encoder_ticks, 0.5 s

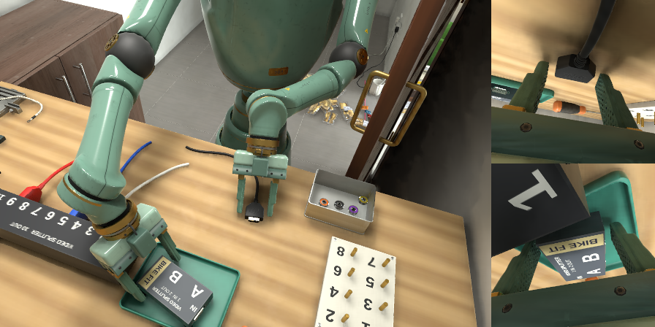R joints 69 31 -41 30 95 -82 -32, 667 -391 28, 33 30 -89, -67 74 0, 79. L joints 58 -18 -69 55 31 -76 73, 562 -177 21, 62 -22 -76, 34 94 0, 54. Torso joints 338. Camera 941 -330 607, -64 21 -74, 24 97 6
2835,2400,1579,2395,3132,1117,1678,79,2703,1848,1263,2678,2400,1188,2878,54,338

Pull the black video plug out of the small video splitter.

2834,2503,1597,2602,3199,972,1852,110,2714,1868,1328,2835,2475,998,2909,108,339
